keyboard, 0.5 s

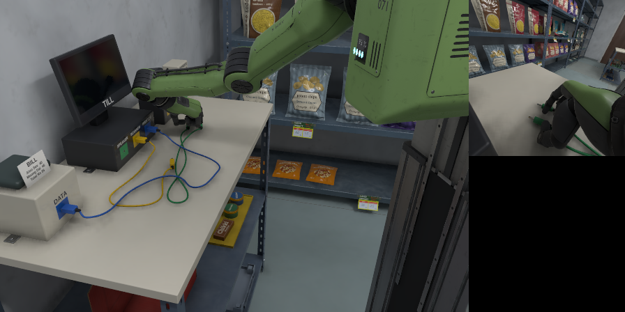R -140 523 1133, -2 91 42, 99 -4 13, 11, tips 17 27 106, 21 63 123, 6 43 74, -10 40 66. Base. Camera 539, 0 49 87, 100 0 0

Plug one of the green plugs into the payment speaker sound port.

> f1 s1 z2 index 0 4 2
